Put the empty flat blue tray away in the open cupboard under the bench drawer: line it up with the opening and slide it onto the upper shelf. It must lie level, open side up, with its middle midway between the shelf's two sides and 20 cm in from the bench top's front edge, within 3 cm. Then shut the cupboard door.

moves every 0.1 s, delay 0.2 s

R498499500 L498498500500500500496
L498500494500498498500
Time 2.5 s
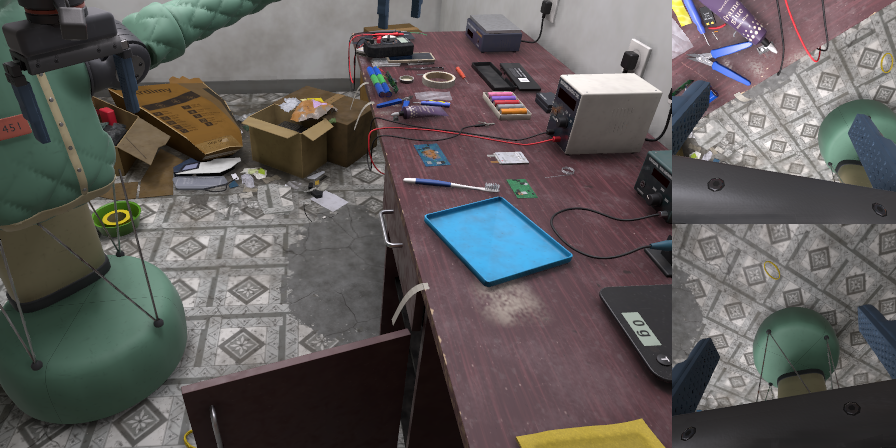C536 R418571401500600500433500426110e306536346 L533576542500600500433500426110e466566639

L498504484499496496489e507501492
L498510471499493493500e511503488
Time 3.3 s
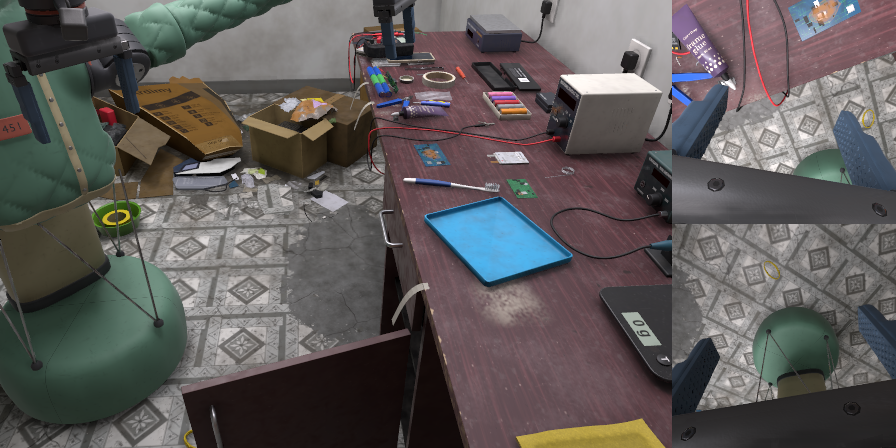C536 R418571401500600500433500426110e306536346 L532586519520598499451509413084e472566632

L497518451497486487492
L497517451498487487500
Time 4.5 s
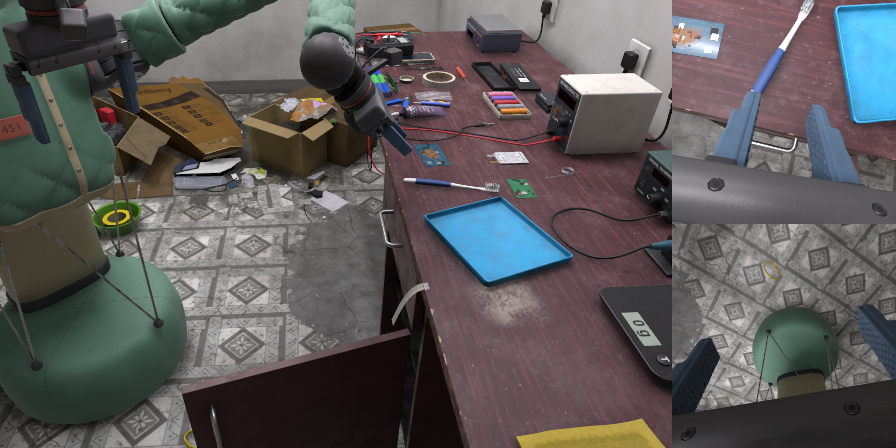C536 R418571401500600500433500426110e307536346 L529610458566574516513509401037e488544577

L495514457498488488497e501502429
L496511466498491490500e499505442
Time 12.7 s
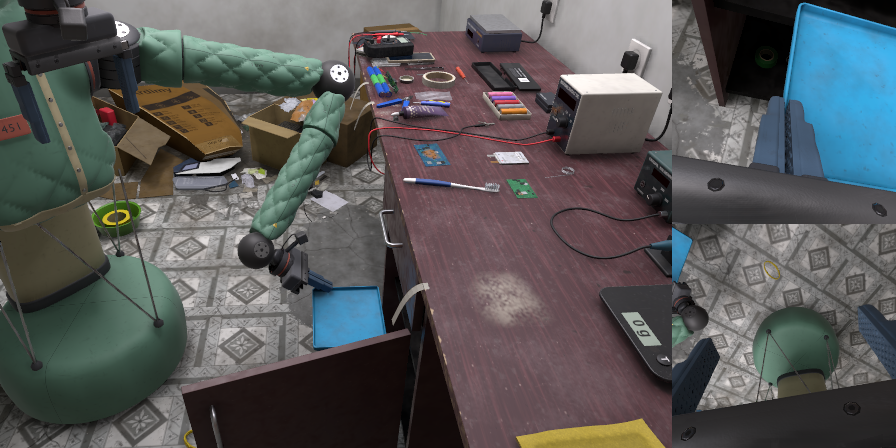C536 R418571401500600500433500426110e307536346 L494726491581559504504500400002e494626585

Le491519513
Le491519512
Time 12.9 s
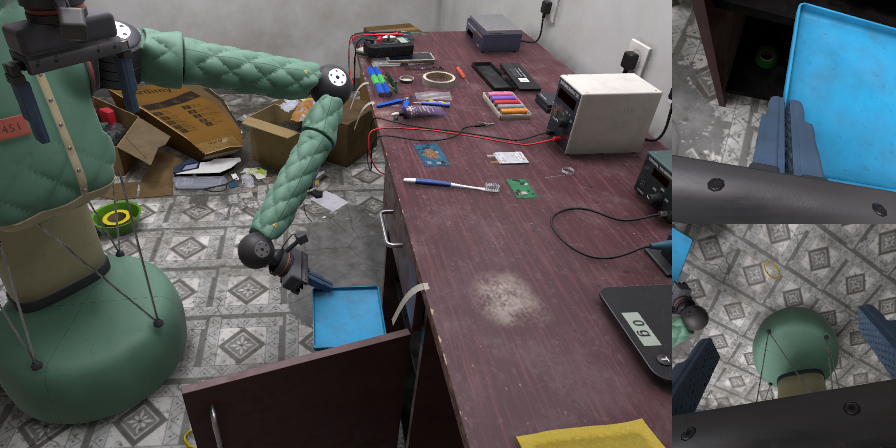C536 R418571401500600500433500426110e307536346 L494726491581559504505500400002e493629588

Le491519511
Le491518511
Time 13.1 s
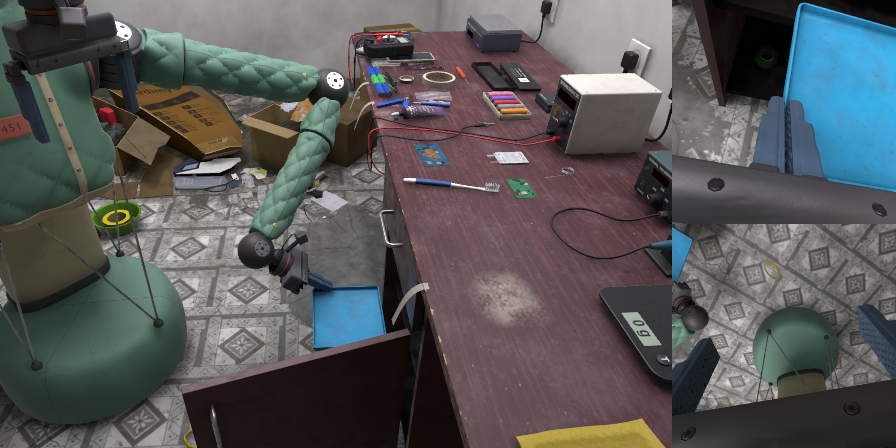C536 R418571401500600500433500426110e307536346 L494726491581559504504500400002e491633591

Le490519510
Le490518510
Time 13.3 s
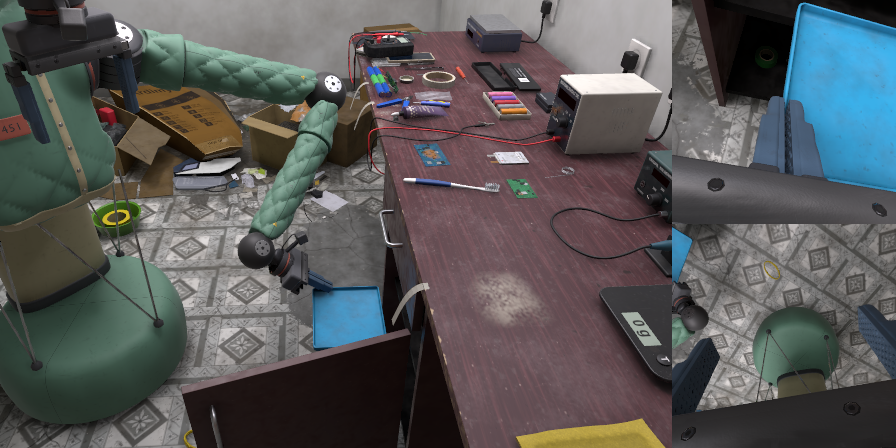C536 R418571401500600500433500426110e307536346 L494726491581559504504500400002e489637594

Le490518509
Le490518509
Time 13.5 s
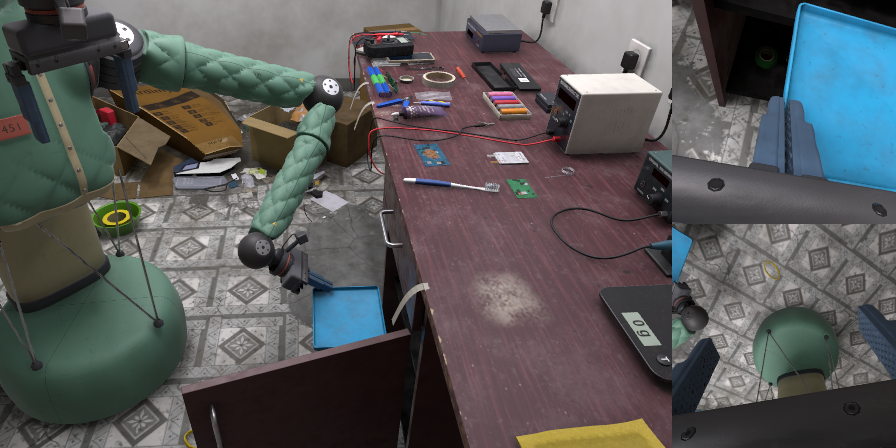C536 R418571401500600500433500426110e307536346 L494726491581559504504500400002e487640596

Le489519509
Le488519509
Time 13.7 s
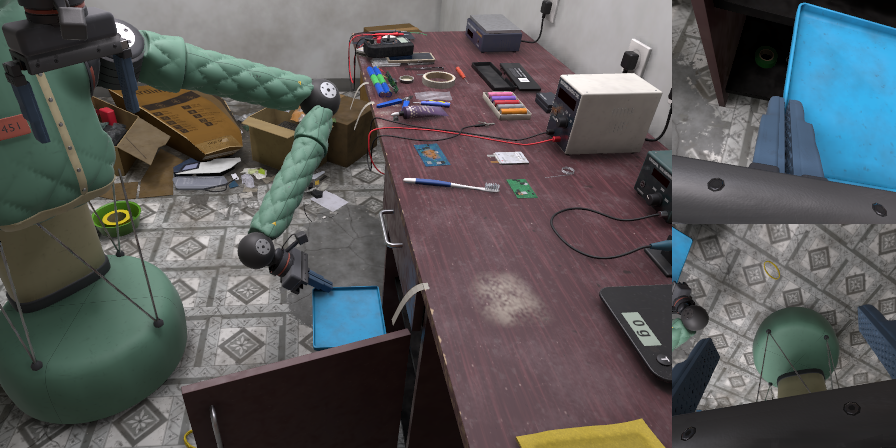C536 R418571401500600500433500426110e307536346 L494726491581559504504500400002e485643599

Le488518508
Le488519508
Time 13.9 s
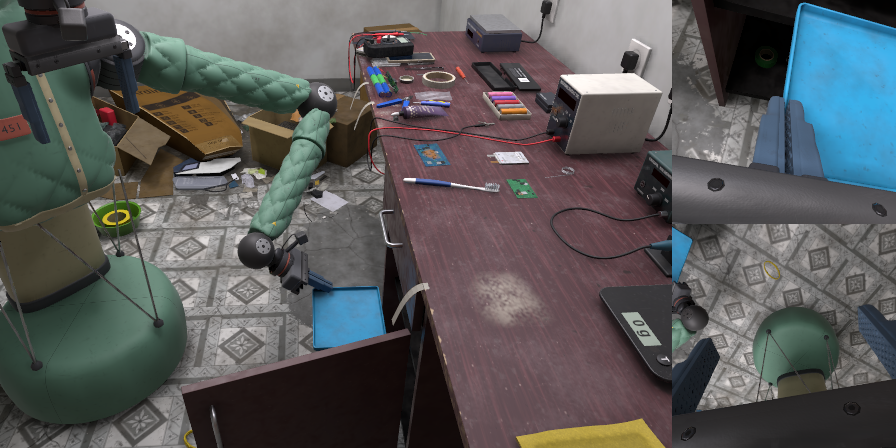C536 R418571401500600500433500426110e307536346 L494726491581559504504500400002e483647601

Le488518507
Le488519507
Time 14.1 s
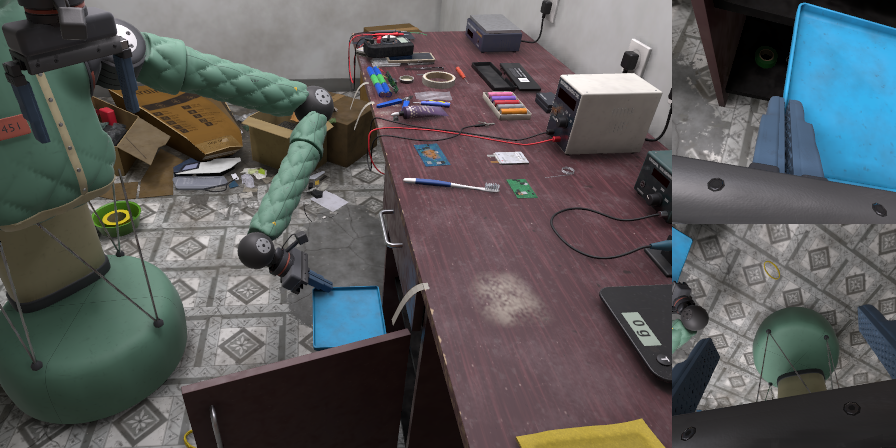C536 R418571401500600500433500426110e307536346 L494726491581559504504500400002e480651603

Le487519507
Le487518506
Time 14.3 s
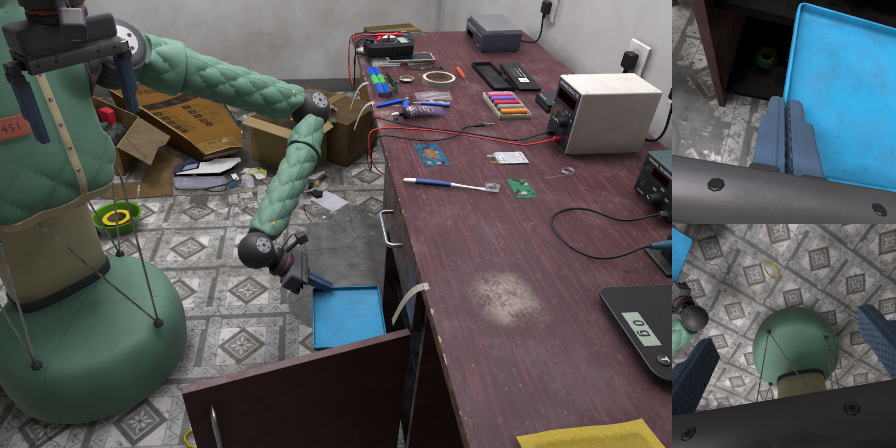C536 R418571401500600500433500426110e307536346 L494726491581559504504500400002e478654605

hold
hold
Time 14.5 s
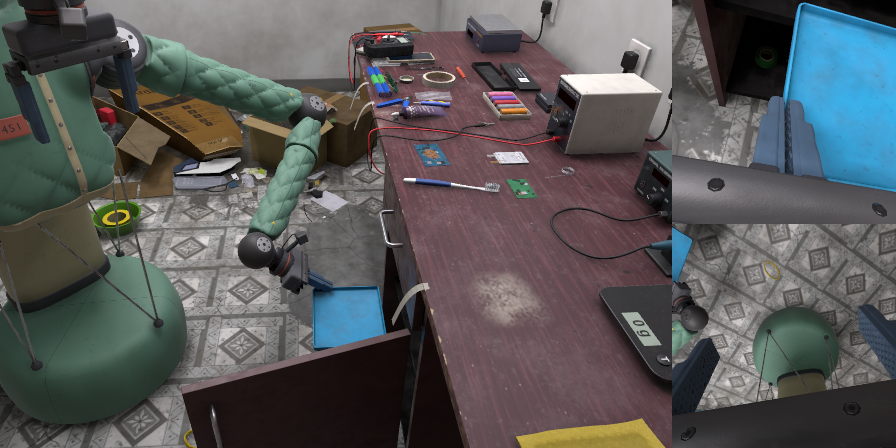C536 R418571401500600500433500426110e307536346 L494726491581559504504500400002e475658606

hold
hold
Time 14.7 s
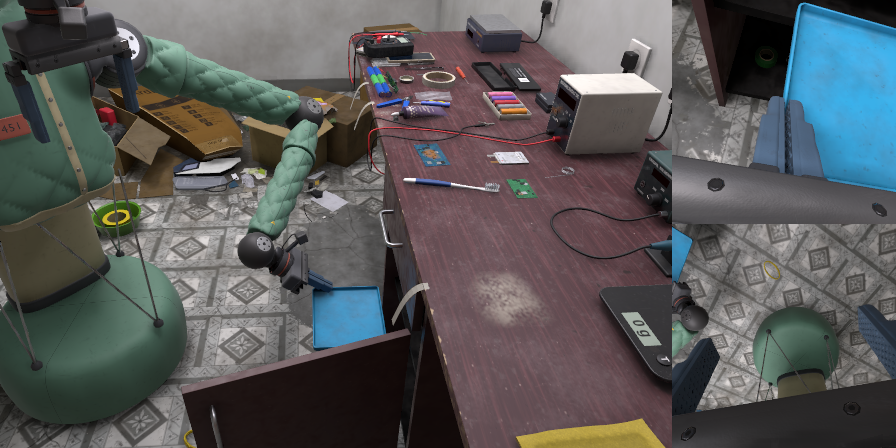C536 R418571401500600500433500426110e307536346 L494726491581559503504500400002e473660608

hold
L509502501
L521506501499500500500
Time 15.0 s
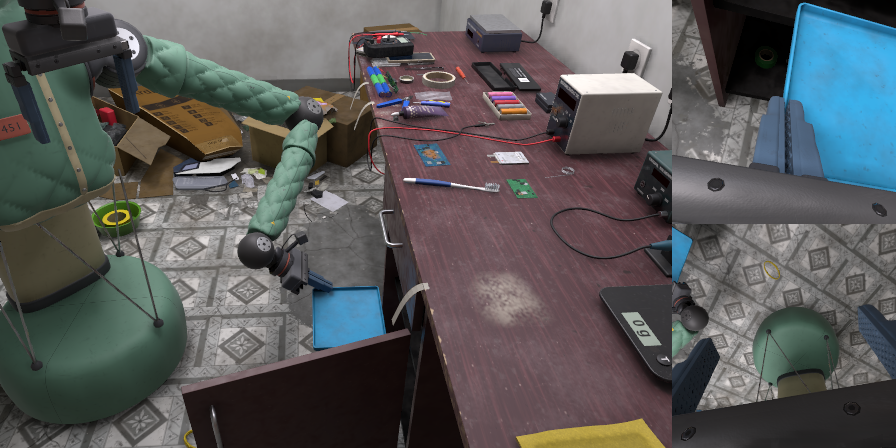C536 R418571401500600500433500426110e307536346 L494726491581559503504500400002e473660607

L534511501
L542515502
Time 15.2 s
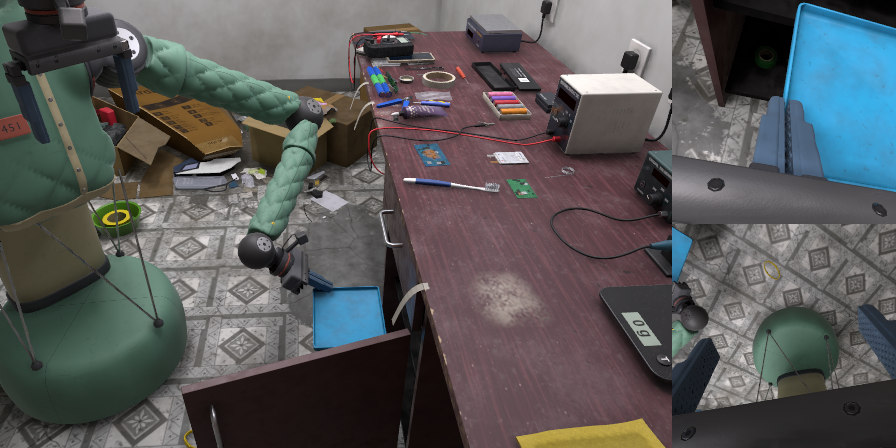C536 R418571401500600500433500426110e307536346 L495727491581559504504500400002e473660608

L546516502499501500500
L549514502
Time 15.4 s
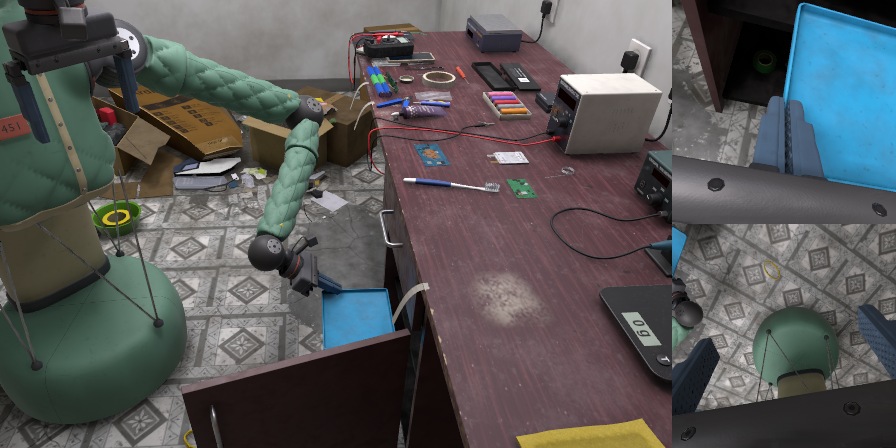C536 R418571401500600500433500426110e307536346 L502729491581559503504500400002e473659608

L548510502
L547509503499500500500e506496493
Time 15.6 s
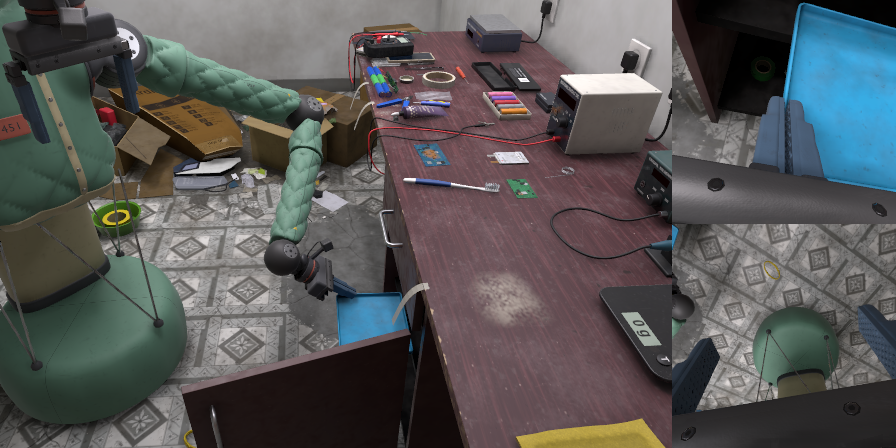C536 R418571401500600500433500426110e307536346 L512733491581559503504500400002e474658608

L546507502
L546505502
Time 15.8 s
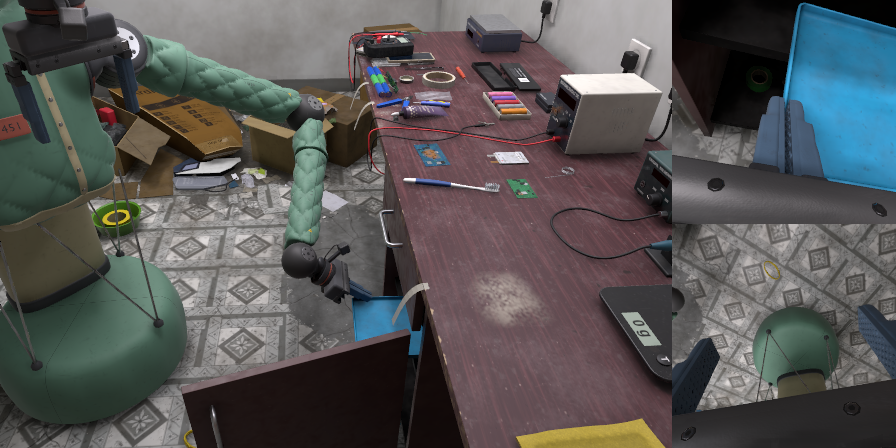C536 R418571401500600500433500426110e307536346 L522736492581559503504499400002e474658608

L543504502
L541503502
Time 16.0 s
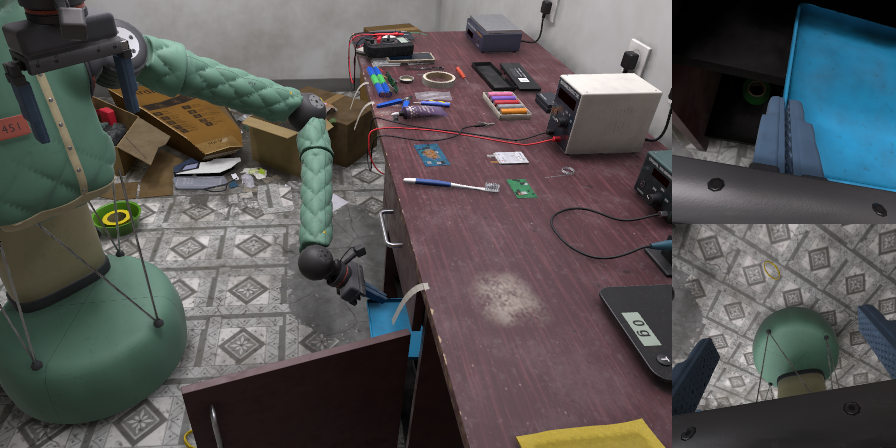C536 R418571401500600500433500426110e307536346 L532738492580560502504499400002e476656607

L537503502
L533502502
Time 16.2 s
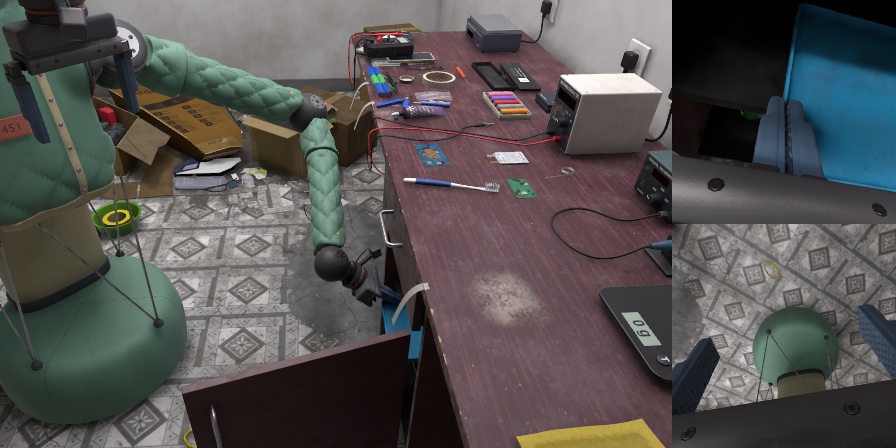C536 R418571401500600500433500426110e307536346 L541740492580560502504499400002e476656605

L529501502e504501489
L526500501e505500488
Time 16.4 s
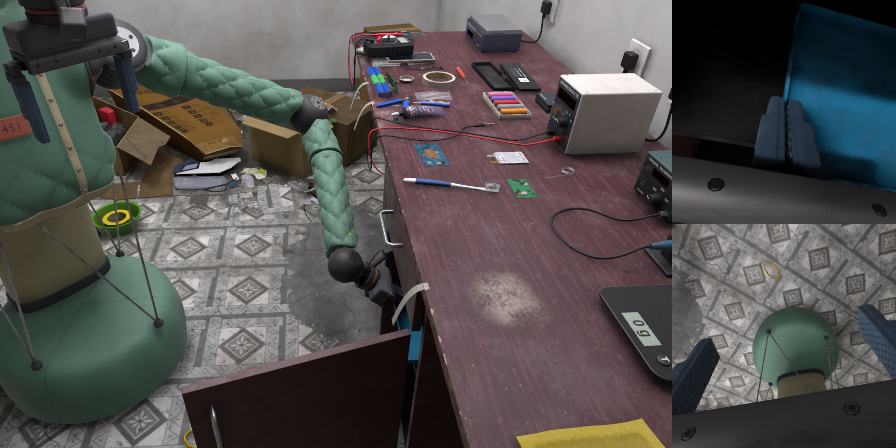C536 R418571401500600500433500426110e307536346 L549741493580560502504499400002e477657604

L523500501
L520499501
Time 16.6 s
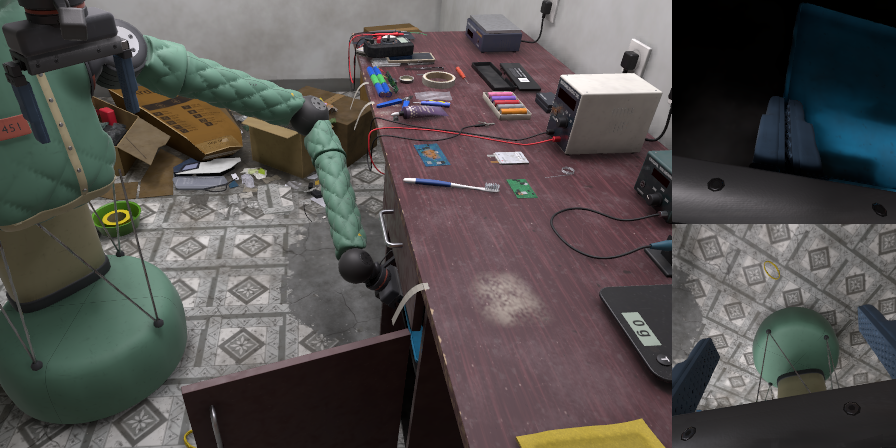C536 R418571401500600500433500426110e307536346 L556742493580560502504499400002e478657602

L518499501
L516499501
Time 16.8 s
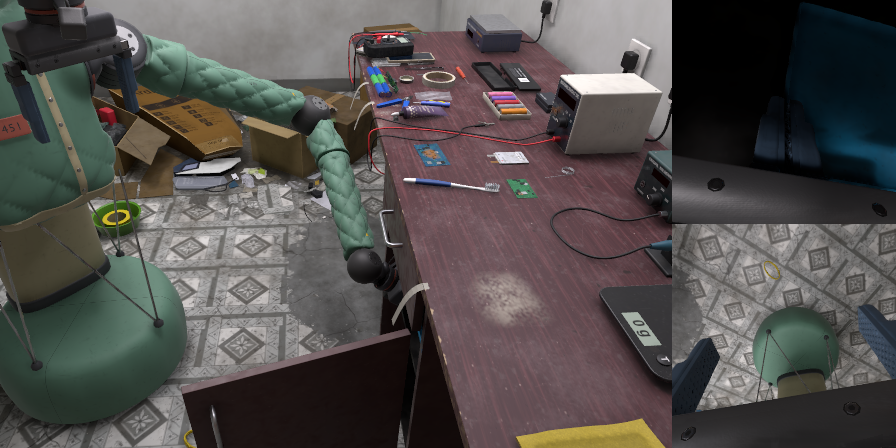C536 R418571401500600500433500426110e307536346 L561742493580560502504499400002e478656600

L509499500
hold
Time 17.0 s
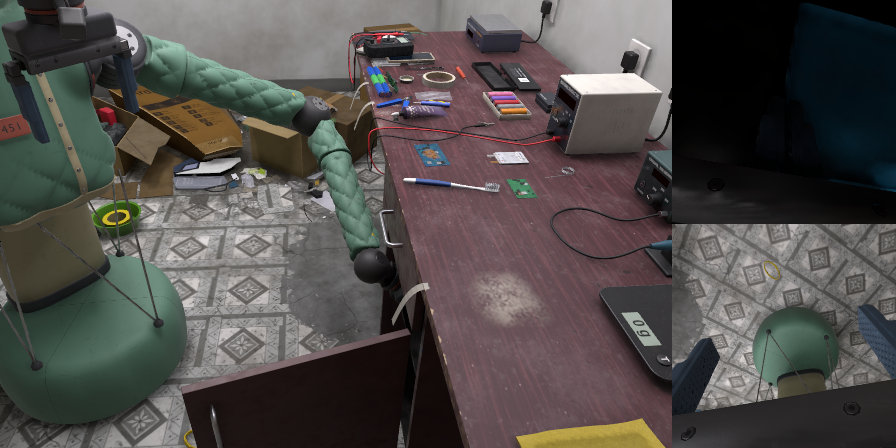C536 R418571401500600500433500426110e307536346 L565742493580560502504499400002e479656599

hold
L499498500
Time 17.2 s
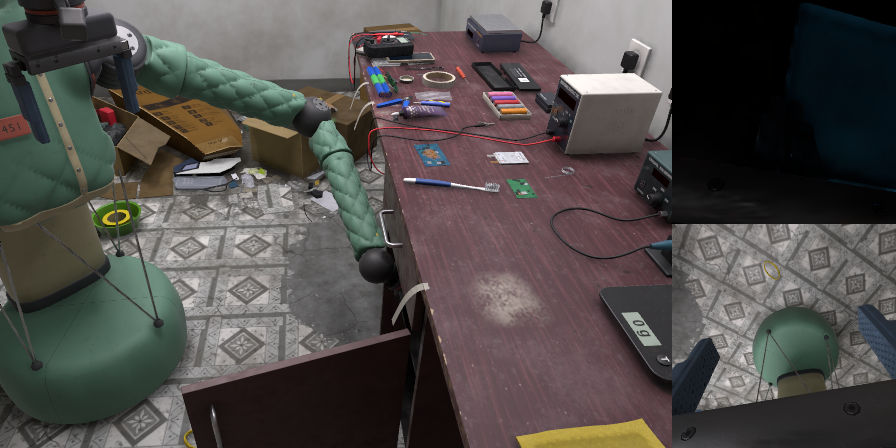C536 R418571401500600500433500426110e307536346 L567742493580560502504499400002e479656599

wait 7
L500497500500500500526
L500498500
hold
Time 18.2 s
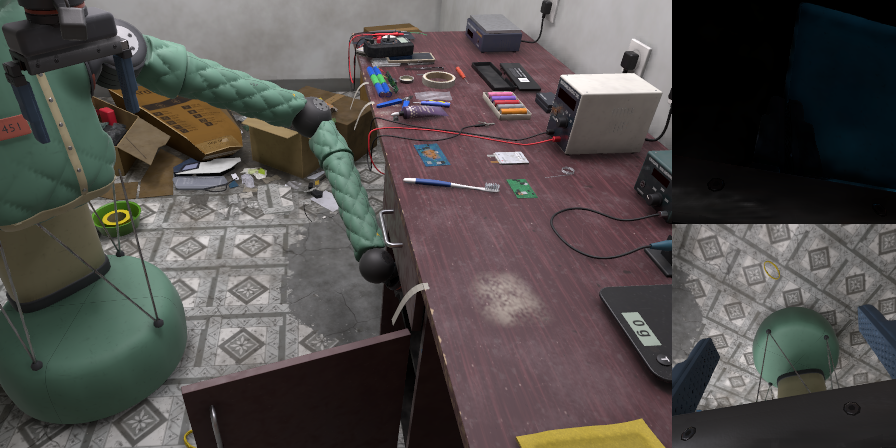C536 R418571401500600500433500426110e307536346 L567742493580560502504499400002e479656599

L499498500
hold
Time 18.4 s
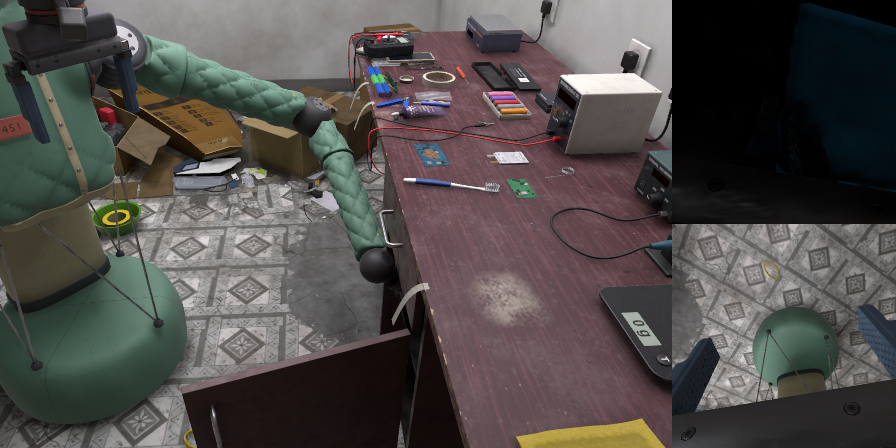C536 R418571401500600500433500426110e307536346 L567742493580560502504499400021e479656598

L496494500
L490488500
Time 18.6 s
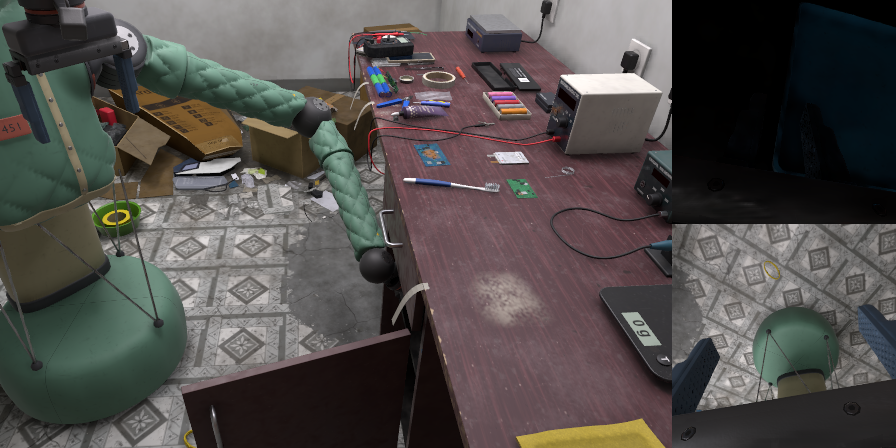C536 R418571401500600500433500426110e307536346 L567742493580560502504499400028e479656599

L480483500
L470481499
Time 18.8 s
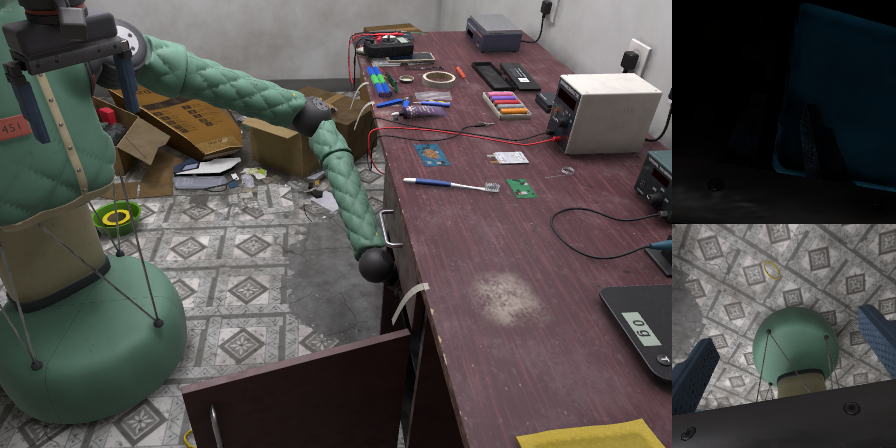C536 R418571401500600500433500426110e307536346 L566741493580560502504499400028e479656599

L459483498
L453486498e497498509
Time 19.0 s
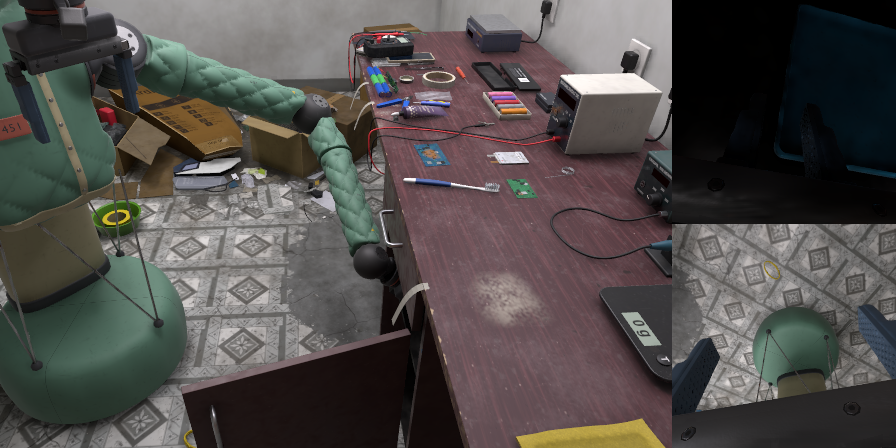C536 R418571401500600500433500426110e307536346 L562738493580560502504499400028e479655601

L453489497e497500507
L455490497e497501505
